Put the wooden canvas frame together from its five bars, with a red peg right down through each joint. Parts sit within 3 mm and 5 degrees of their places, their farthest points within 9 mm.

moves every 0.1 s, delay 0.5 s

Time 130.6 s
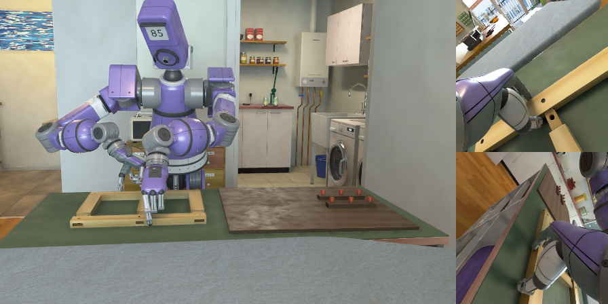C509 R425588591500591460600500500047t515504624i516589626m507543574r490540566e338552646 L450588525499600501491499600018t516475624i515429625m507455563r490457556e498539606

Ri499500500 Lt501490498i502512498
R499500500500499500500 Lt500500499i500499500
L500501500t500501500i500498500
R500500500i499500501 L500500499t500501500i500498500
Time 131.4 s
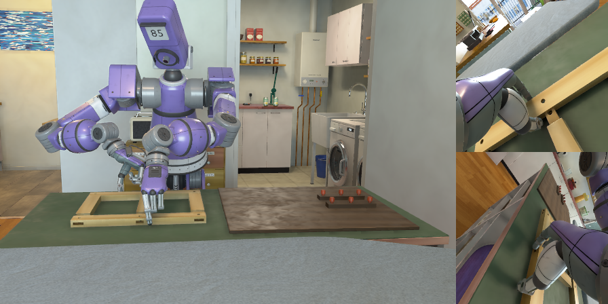C509 R425588591500591459600500500047t515504624i514589625m507543574r490540566e338552646 L450589526499600501491499600022t515478624i514427625m507455563r490457556e498539606

L496499499503513499500i501486500m500500506r500502506
L494498499504515500500i501494500m500500506r500501505
L494498499505515500500i500501500
L495499500504513500500m500501503r500500502
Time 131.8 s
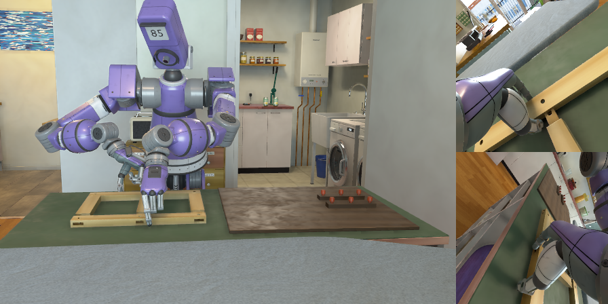C509 R425588591500591459600500500047t515504624i514590626m507543574r490540566e338552646 L449589525499600502493498600031t515484624i514421625m507456565r490458558e498538606

L497499501502508500500
R500500499500501500500 L498500503501504500500
R499499497500502500500 L499500506
R499499496499502500500i501500499 L500501509e511502500
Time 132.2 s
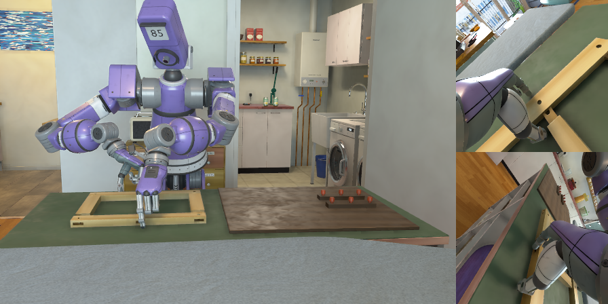C509 R425588591500591459600500500047t515504624i514590626m507543574r490540566e338552646 L447588525501600508514492599048t515496624i515409625m507456573r490460565e495536605

R500499495499502500500 L500501511
R500499496 L499501511
R499499496499502500500 L499502511501501500500
R499499497i498501500 L499503511
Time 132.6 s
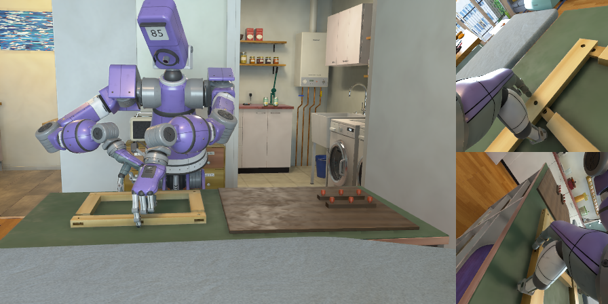C509 R425588591500591459600500499047t515504624i515590626m507543574r490540566e338552646 L446588526502599510522490597048t515496624i515411625m507457574r490460566e495536605

L500503509i501504501
L500503506i501505501
R500500499 Li501508501
R500500499500500500500 Li502510501
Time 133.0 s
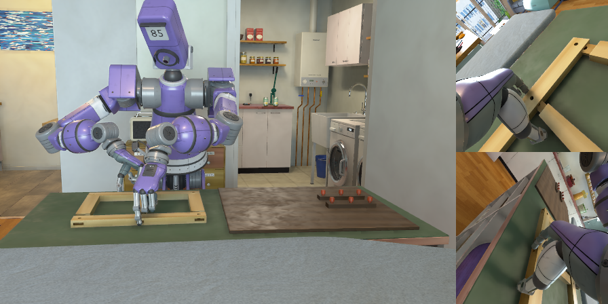C509 R424588589499591458600500496047t515504624i516589625m507543574r490540566e339553646 L446588531502599510523490597049t515496624i514408625m507457574r490460566e501538606

Ri498501500 Li502511501
L499503502i502511501
R499499497 L498504503i502512501
R499499496i498502500 L497504505502501500500i502512501
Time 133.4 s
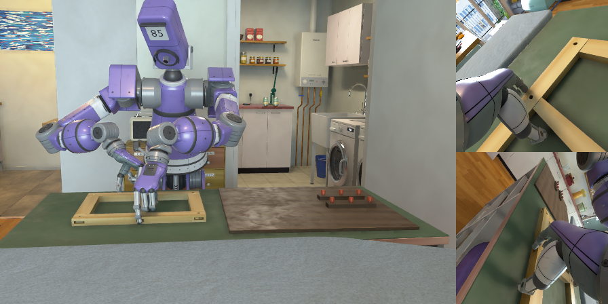C509 R424588589498591458600500496047t515504624i516589625m507543574r490540566e339553646 L446588533502600509523490597050t515496624i514405625m507457574r490460566e503539606

R499499495 L497505506i502513501
R499499495i497502500 L497505506i502515501
R499499494499502500500i496502499 L497505505502501499500i503516501
R498499493i495502499 Li503518501
R498498493 L498505504i504520501
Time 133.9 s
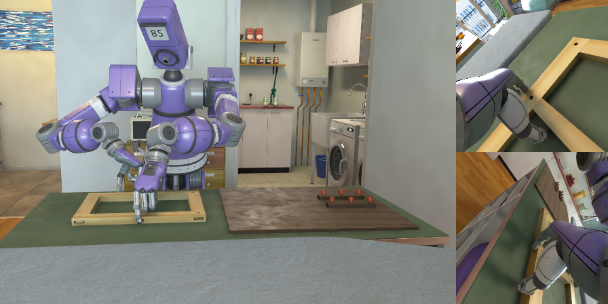C509 R424588589499591459600500497047t515504624i516588626m507543574r490540566e339553645 L445588533502600509523490597050t515496624i514406625m507457574r490460566e503539606

R498498492 Li504521501
R499499493498503500500i494502499 Li504522501
R499499493 Li504524501
Ri493502499 Li504525501
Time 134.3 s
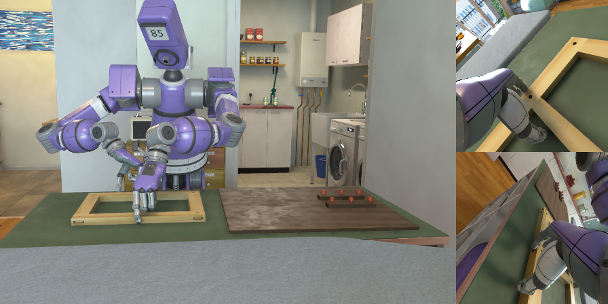C509 R424588588499591459600500497047t515504624i517589626m507543574r490540566e339552645 L445588534503600509523490597051t515496624i513404624m507457574r490460566e503539607

Li504526501
Rt500498500i492505499 L498505504t500502500i504525501
R499499495499502500500i491506499 L499505500i504526501
R499499496t500498500i491506498 L500504495502501500500t500502501
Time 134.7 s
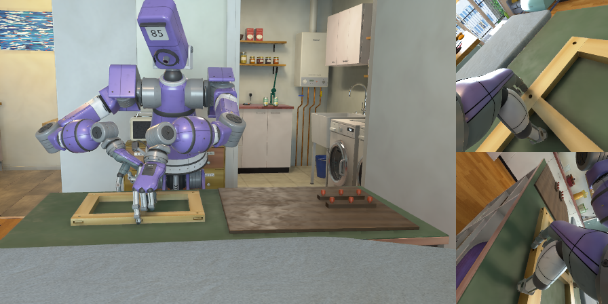C509 R424588588499591458600500497047t515504624i518589626m507543574r490540566e339552645 L445588534503600509523490597051t515496624i514404624m507457574r490460566e503539606

R499499498499502500500i491504498 L501502486501501500500i503524501
R499500499500501500500 L503500479i502521500
R500500502 L504493479500500499500i501514500
R500498505i497501499 L503486483i500505500
R499491508i500498500 L501484490i499495500
R499486508i503497501 L500488495i498483500
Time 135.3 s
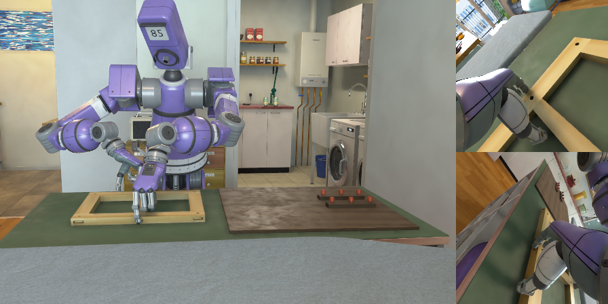C509 R424587588499591458600501498051t515502624i515593625m507543574r490540566e339552645 L445588531502600509523491597049t515499624i517413626m507457574r490460566e500537606

R499485505 L501493498i498482499
R500489503i503498501 Li498487499
R500494501 Li499494499
hold
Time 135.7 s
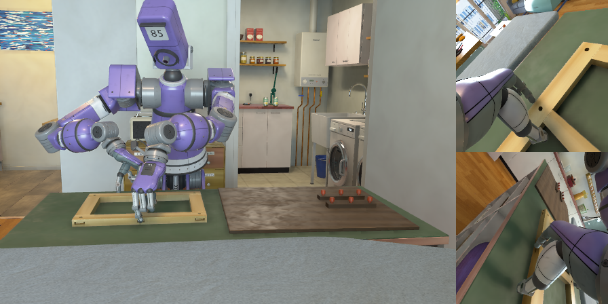C509 R424587589498591458600501498052t515502624i511595624m507543574r490540566e338552645 L447585524503600509523490597041t515499625i518429626m507457574r490460566e494533604

L500500499
hold
hold
Ri500501500
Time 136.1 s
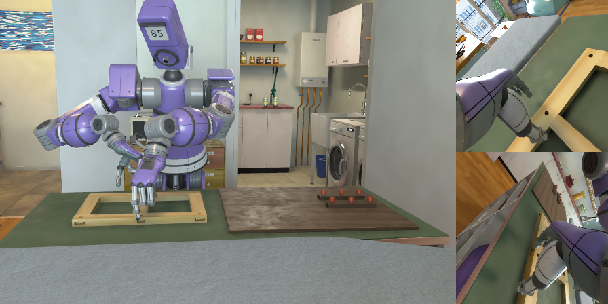C509 R424581592498591458600500497050t515502624i515592626m507543574r490540566e337549645 L447582523503600509523490597050t515499625i515410626m507457574r490460566e493531604

Rt516507501i501509498m499500506r500500501
Rt545533495i504527491m498511531r500499516
Rt555559478i508539482m497553550r497525548
Rt536576460i509535480m498597528r493577546
